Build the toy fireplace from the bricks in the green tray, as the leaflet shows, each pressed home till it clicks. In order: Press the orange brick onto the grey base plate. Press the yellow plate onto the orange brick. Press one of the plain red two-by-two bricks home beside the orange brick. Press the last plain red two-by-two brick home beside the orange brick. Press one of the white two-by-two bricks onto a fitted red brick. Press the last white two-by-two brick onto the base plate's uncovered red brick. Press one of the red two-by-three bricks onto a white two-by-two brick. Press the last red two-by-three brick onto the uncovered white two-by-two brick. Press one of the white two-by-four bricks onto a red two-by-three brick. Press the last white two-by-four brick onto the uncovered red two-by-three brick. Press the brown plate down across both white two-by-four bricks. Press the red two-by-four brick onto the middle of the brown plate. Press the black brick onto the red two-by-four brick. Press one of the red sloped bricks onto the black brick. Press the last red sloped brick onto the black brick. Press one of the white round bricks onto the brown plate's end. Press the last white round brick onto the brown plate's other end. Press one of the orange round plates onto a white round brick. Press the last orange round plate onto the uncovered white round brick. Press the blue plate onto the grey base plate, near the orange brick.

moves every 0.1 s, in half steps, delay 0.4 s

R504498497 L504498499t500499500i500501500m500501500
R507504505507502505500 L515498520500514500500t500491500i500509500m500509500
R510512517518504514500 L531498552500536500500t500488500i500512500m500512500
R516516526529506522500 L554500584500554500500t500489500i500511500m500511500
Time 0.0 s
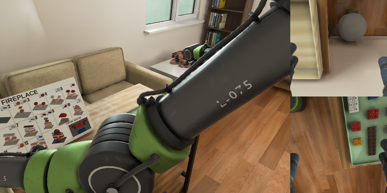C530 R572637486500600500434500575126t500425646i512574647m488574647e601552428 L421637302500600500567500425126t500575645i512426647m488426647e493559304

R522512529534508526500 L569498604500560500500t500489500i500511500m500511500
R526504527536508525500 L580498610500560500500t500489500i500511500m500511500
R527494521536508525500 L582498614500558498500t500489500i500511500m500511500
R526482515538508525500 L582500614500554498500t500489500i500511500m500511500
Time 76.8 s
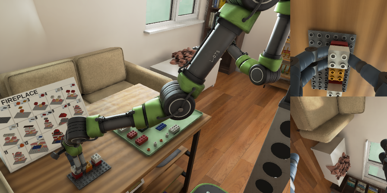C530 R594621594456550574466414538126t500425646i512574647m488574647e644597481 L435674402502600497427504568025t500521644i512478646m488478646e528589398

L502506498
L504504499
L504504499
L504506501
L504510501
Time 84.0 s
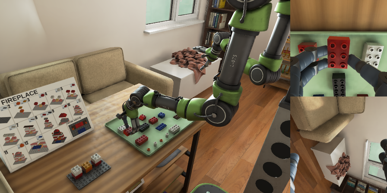C530 R594621594456550574467414538126t500425646i512574647m488574647e644597481 L485672463500600499433500575025t500521644i512478646m488479646e566597402

L426480403
L425478405496496499500
L427484405t500478491
L427488405496498499500
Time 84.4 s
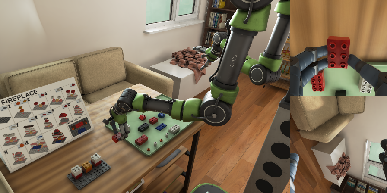C530 R594621594456550574466414538126t500425646i512574647m488574647e644597481 L472669447501600498432502574025t500521644i512478646m488479646e563597403

L436502416496498501500
L453518438
L475526463
L489518481
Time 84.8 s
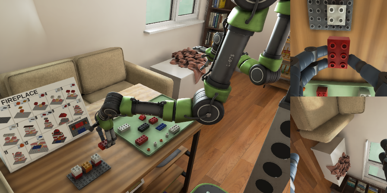C530 R594621594456550574466414538126t500425646i512574647m488574647e644597481 L460666430502600497431504572025t500521644i512478646m488479646e556597403

hold
hold
hold
L502500500
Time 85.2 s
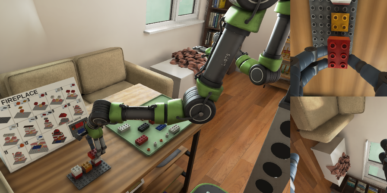C530 R594621594456550574466414538126t500425646i512574647m488574647e644597481 L452669420502600495431505572025t500521644i512478646m488479646e548595403

L502504500
L502506500
hold
L502504500
L502504500
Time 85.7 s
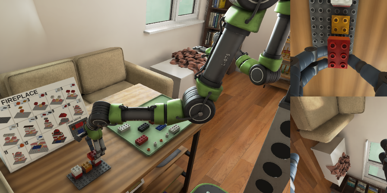C530 R594621594456550574466414538126t500425646i512574647m488574647e644597481 L452670420501600495430505572025t500521644i512478646m488479646e547595403

L502508500
L502510500
L502512500
L504516499
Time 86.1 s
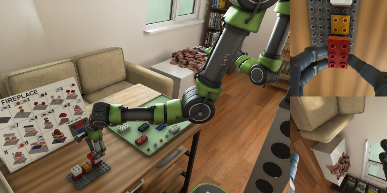C530 R594621594456550574466414538126t500425646i512574647m488574647e644597481 L452671420501600495430505572025t500521644i512478646m488479646e547595403

L504520499
L504522499
L504518499
Lt500477490i500521492m500520493
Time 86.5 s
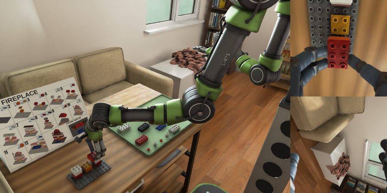C530 R594621594456550574467414538126t500425646i512574647m488574647e644597481 L452671420501600495430504572025t500520644i512478646m488479646e547595403

hold
hold
L504508497t500488496i500511497m500511497
L504500497t500501500i500501500m500501500
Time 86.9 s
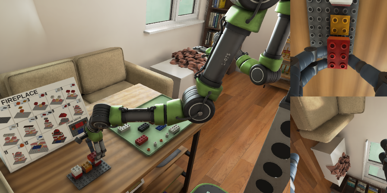C530 R594621594456550574467414538126t500425646i512574647m488574647e644597481 L452672420501600495430504572025t500520644i512477646m488479646e546595403

L504500497t500502500i500499500m500499500
L504498499t500503500i500498500m500498500
L504486499t500503500i500497500m500497500
L504470501500504500500t500501500i500499500m500499500
L514452516500524500500t500504501i500497500m500496500
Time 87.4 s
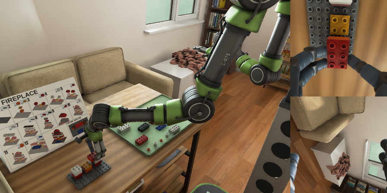C530 R594621594456550574467414538126t500425646i512574647m488574647e644597481 L451672420501600495430504572027t500521643i512476646m488477646e546595403

L527446537500546498500t500505501i500497500m500496500
L551458560497568496500t500505501
L567476578497580496500
L581492588497588494500t500502501
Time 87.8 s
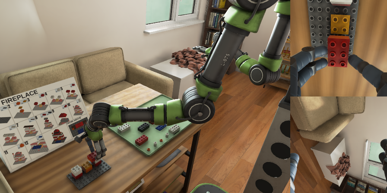C530 R594621594456550574466414538126t500425646i512574647m488574647e644597481 L452671420502600495431505572033t500524644i512474646m488475646e547595403

L583500594499592494500
L584506596499596494500
L584510596501600496500
L582512596501604496500
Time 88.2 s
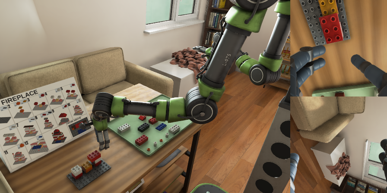C530 R594621594456550574466414538126t500425646i512574647m488574647e644597481 L457663427501600493453506588041t500529645i512471646m488471646e550596404

L582512596501604496500
L582512596501606496500
L582512596501606496500
L582510596503604495500
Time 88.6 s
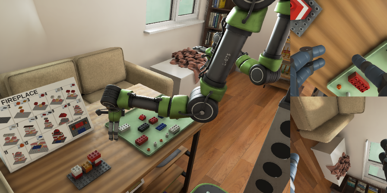C530 R594621594456550574466414538126t500425646i512574647m488574647e644597481 L472664445498600492514508599042t500530645i512471646m488471646e552596406

L584510596503602494500
L582510596503600494500
L582510596501598494500
L580510596501596494500
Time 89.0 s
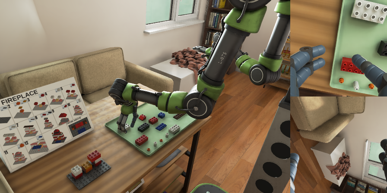C530 R594621594456550574466414538126t500425646i512574647m488574647e644597481 L484666459496600493563508577042t500530645i512471646m488471646e551595410

L580510598503592494500
L580512596503586494500
L577514590503582494500
L564522572501576494500
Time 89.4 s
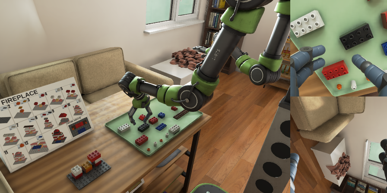C530 R594621594456550574466414538126t500425646i512574647m488574647e644597481 L500668478495600498598505520042t500530645i512471646m488471646e548594419

L549526550499566496500
L528520526500544498500
hold
L504502499500508500500
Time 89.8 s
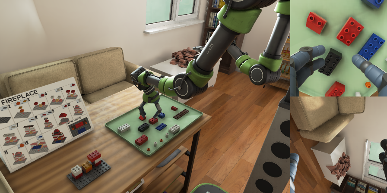C530 R594621594456550574466414538126t500425646i512574647m488574647e644597481 L513670495498600500595502467042t500530645i512471646m488471646e545589433

hold
L500498498
hold
L500512500
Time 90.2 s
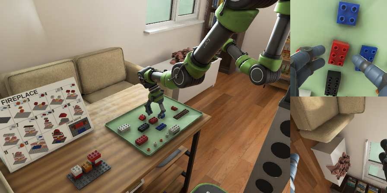C530 R594621594456550574467414538126t500425646i512574647m488574647e644597481 L519674502500600500580500440042t500530645i512471646m488471646e544585442

L500534498
L501544496t500492500i500508500m500508500
L501538496t500497500i500502500m500501500
L499522496t500489497i500508498m500508498
